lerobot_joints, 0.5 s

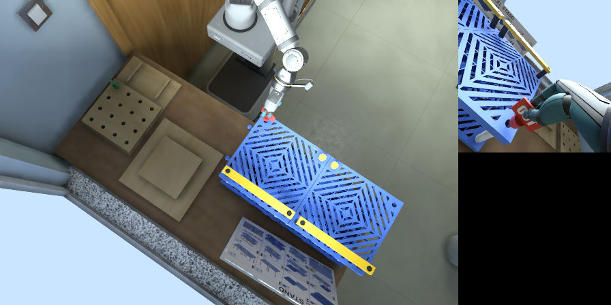R joints -28 21 33 93 -57 59 86, 415 354 294, 8 0 -100, 100 -2 8, 0, tips 15 34 105, 18 45 106, 3 43 104. Torso joints 572. Base. Camera 788 444 1264, -18 -13 -98, -56 83 -1
{"j1.pos": -28.3, "j2.pos": 20.6, "j3.pos": 33.3, "j4.pos": 93.0, "j5.pos": -56.7, "j6.pos": 58.5, "j7.pos": 85.5, "grip.pos": 0, "thumb_x.pos": 15.1, "thumb_y.pos": 33.6, "thumb_z.pos": 104.5, "index_x.pos": 17.8, "index_y.pos": 45.0, "index_z.pos": 105.7, "middle_x.pos": 2.7, "middle_y.pos": 43.2, "middle_z.pos": 104.2, "t1.pos": 572.3, "forward.pos": 0.0, "left.pos": 0.0, "turn_left.pos": 0.0}

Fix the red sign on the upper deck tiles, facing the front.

{"j1.pos": -23.8, "j2.pos": 17.8, "j3.pos": 34.4, "j4.pos": 97.3, "j5.pos": -54.0, "j6.pos": 49.4, "j7.pos": 79.3, "grip.pos": 0, "thumb_x.pos": 20.9, "thumb_y.pos": 68.8, "thumb_z.pos": 82.4, "index_x.pos": 16.0, "index_y.pos": 19.7, "index_z.pos": 90.6, "middle_x.pos": 4.1, "middle_y.pos": 33.2, "middle_z.pos": 98.2, "t1.pos": 572.3, "forward.pos": 0.0, "left.pos": 0.0, "turn_left.pos": 0.0}
